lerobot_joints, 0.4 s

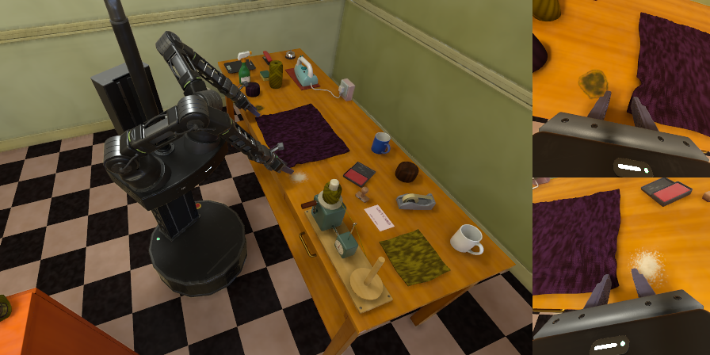R joints -51 70 1 95 -3 -9 -19, 383 365 826, 23 63 -74, 94 -35 0, 45. L joints 6 -56 -105 130 -128 2 47, -27 613 830, 32 54 -77, 86 -51 0, 45. Torso joints 586. Camera 908 -446 1823, -42 52 -74, 78 63 0
{"right_j1.pos": -50.9, "right_j2.pos": 70.0, "right_j3.pos": 1.3, "right_j4.pos": 94.6, "right_j5.pos": -2.6, "right_j6.pos": -8.6, "right_j7.pos": -18.7, "right_grip.pos": 41, "left_j1.pos": 5.6, "left_j2.pos": -56.3, "left_j3.pos": -104.8, "left_j4.pos": 130.4, "left_j5.pos": -128.0, "left_j6.pos": 2.2, "left_j7.pos": 46.8, "left_grip.pos": 41, "t1.pos": 586.2}

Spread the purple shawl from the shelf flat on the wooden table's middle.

{"right_j1.pos": -50.0, "right_j2.pos": 63.2, "right_j3.pos": 1.8, "right_j4.pos": 98.5, "right_j5.pos": -3.1, "right_j6.pos": -5.8, "right_j7.pos": -18.8, "right_grip.pos": 41, "left_j1.pos": 11.1, "left_j2.pos": -43.4, "left_j3.pos": -102.8, "left_j4.pos": 131.0, "left_j5.pos": -123.5, "left_j6.pos": -8.7, "left_j7.pos": 50.1, "left_grip.pos": 41, "t1.pos": 586.5}
